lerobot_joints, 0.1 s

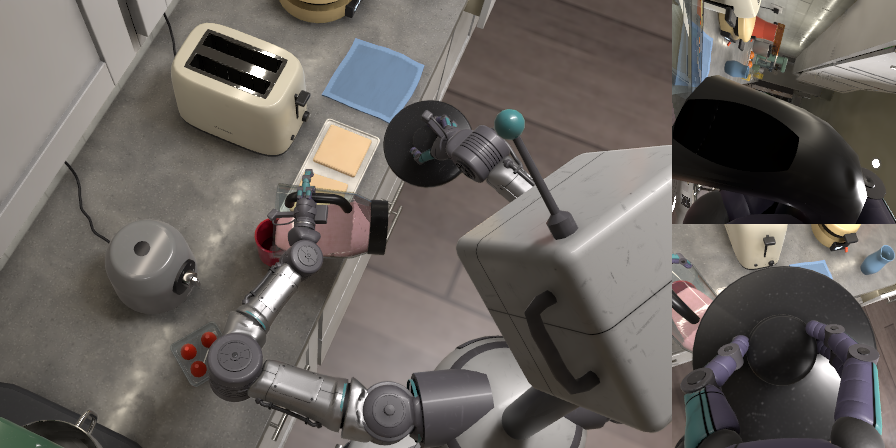R joints 149 -15 38 53 -22 -55 84, 434 70 421, 62 25 -74, 65 -70 30, 41, tips 0 -30 96, 8 20 96, -8 26 97. L joints 94 73 73 112 -24 31 125, 466 256 271, 98 -19 -1, 5 19 98, 0, tips 0 -4 90, 8 25 29, -8 26 29. Torso joints 456. Camera -180 317 1519, 40 -7 -92, -11 -99 3
{"right_j1.pos": 149.1, "right_j2.pos": -14.8, "right_j3.pos": 38.0, "right_j4.pos": 52.5, "right_j5.pos": -22.1, "right_j6.pos": -54.5, "right_j7.pos": 83.8, "right_grip.pos": 50, "right_thumb_x.pos": 0.0, "right_thumb_y.pos": -29.8, "right_thumb_z.pos": 95.9, "right_index_x.pos": 7.6, "right_index_y.pos": 19.9, "right_index_z.pos": 96.5, "right_middle_x.pos": -7.6, "right_middle_y.pos": 26.0, "right_middle_z.pos": 96.9, "left_j1.pos": 94.0, "left_j2.pos": 72.9, "left_j3.pos": 73.5, "left_j4.pos": 112.4, "left_j5.pos": -23.9, "left_j6.pos": 30.8, "left_j7.pos": 124.5, "left_grip.pos": 0, "left_thumb_x.pos": 0.0, "left_thumb_y.pos": -4.0, "left_thumb_z.pos": 89.8, "left_index_x.pos": 7.6, "left_index_y.pos": 25.3, "left_index_z.pos": 29.2, "left_middle_x.pos": -7.6, "left_middle_y.pos": 25.6, "left_middle_z.pos": 28.9, "t1.pos": 455.6}

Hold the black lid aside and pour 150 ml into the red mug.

{"right_j1.pos": 149.4, "right_j2.pos": -14.6, "right_j3.pos": 38.0, "right_j4.pos": 53.0, "right_j5.pos": -22.1, "right_j6.pos": -54.3, "right_j7.pos": 83.9, "right_grip.pos": 32, "right_thumb_x.pos": 0.0, "right_thumb_y.pos": -10.7, "right_thumb_z.pos": 92.3, "right_index_x.pos": 7.6, "right_index_y.pos": 6.6, "right_index_z.pos": 92.8, "right_middle_x.pos": -7.6, "right_middle_y.pos": 7.0, "right_middle_z.pos": 92.0, "left_j1.pos": 94.9, "left_j2.pos": 73.4, "left_j3.pos": 73.4, "left_j4.pos": 112.5, "left_j5.pos": -21.2, "left_j6.pos": 29.8, "left_j7.pos": 124.4, "left_grip.pos": 0, "left_thumb_x.pos": 0.0, "left_thumb_y.pos": -5.8, "left_thumb_z.pos": 89.1, "left_index_x.pos": 7.6, "left_index_y.pos": -8.0, "left_index_z.pos": 13.2, "left_middle_x.pos": -7.6, "left_middle_y.pos": -8.7, "left_middle_z.pos": 12.8, "t1.pos": 455.8}
